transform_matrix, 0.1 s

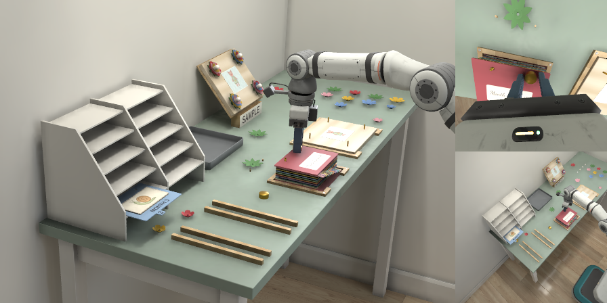R 723 -210 63, -1 1 -100, 25 -97 -1, 31. Base. Camera 153 1552 823, 37 -84 -39, -91 -41 3
matrix: 0.969 0.246 -0.006 0.723 0.246 -0.969 0.007 -0.210 -0.004 -0.008 -1.000 0.063; gripper: 0.031
base: 0.000 0.000 0.000

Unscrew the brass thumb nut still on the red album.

matrix: 0.998 -0.065 -0.002 0.723 -0.065 -0.998 0.000 -0.210 -0.002 0.000 -1.000 0.063; gripper: 0.000
